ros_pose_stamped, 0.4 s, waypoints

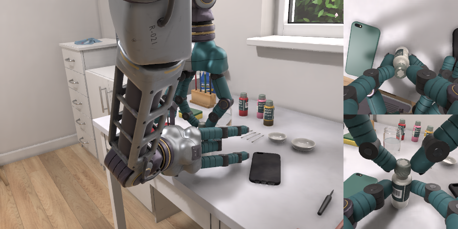R 887 160 54, 88 39 -27, 43 -90 11, 26, tips 0 -28 231, 37 125 233, 0 27 233, -37 125 232. L 895 165 118, 1 -1 -100, 43 -90 1, 20, tips 0 25 231, 37 -125 232, 0 -23 234, -37 -142 225. Camera 358 -482 440, 52 79 -34, 82 -57 -6
right_pose: {position: {x: 0.8872, y: 0.1602, z: 0.0542}, orientation: {x: -0.768, y: -0.210, z: -0.598, w: 0.090}}
right_gripper: {position: 0.0261}
right_thumb: {thumb_x: 0.0000, thumb_y: -0.0277, thumb_z: 0.2309}
right_index: {index_x: 0.0368, index_y: 0.1246, index_z: 0.2325}
right_middle: {middle_x: 0.0000, middle_y: 0.0267, middle_z: 0.2334}
right_ring: {ring_x: -0.0368, ring_y: 0.1246, ring_z: 0.2319}
left_pose: {position: {x: 0.8953, y: 0.1653, z: 0.1178}, orientation: {x: 0.975, y: 0.222, z: 0.002, w: 0.004}}
left_gripper: {position: 0.0198}
left_thumb: {thumb_x: 0.0000, thumb_y: 0.0249, thumb_z: 0.2308}
left_index: {index_x: 0.0368, index_y: -0.1251, index_z: 0.2319}
left_middle: {middle_x: 0.0000, middle_y: -0.0232, middle_z: 0.2344}
left_ring: {ring_x: -0.0368, ring_y: -0.1418, ring_z: 0.2245}

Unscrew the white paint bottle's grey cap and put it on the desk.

right_pose: {position: {x: 0.8866, y: 0.1593, z: 0.0555}, orientation: {x: -0.768, y: -0.214, z: -0.597, w: 0.086}}
right_gripper: {position: 0.0118}
right_thumb: {thumb_x: 0.0000, thumb_y: -0.0138, thumb_z: 0.2255}
right_index: {index_x: 0.0369, index_y: 0.1244, index_z: 0.2326}
right_middle: {middle_x: 0.0000, middle_y: 0.0001, middle_z: 0.2214}
right_ring: {ring_x: -0.0369, ring_y: 0.1247, ring_z: 0.2318}
left_pose: {position: {x: 0.8959, y: 0.1657, z: 0.1303}, orientation: {x: 0.976, y: 0.220, z: 0.002, w: 0.003}}
left_gripper: {position: 0.0052}
left_thumb: {thumb_x: 0.0000, thumb_y: 0.0036, thumb_z: 0.2217}
left_index: {index_x: 0.0369, index_y: -0.1246, index_z: 0.2321}
left_middle: {middle_x: 0.0000, middle_y: 0.0125, middle_z: 0.2175}
left_ring: {ring_x: -0.0369, ring_y: -0.1425, ring_z: 0.2238}
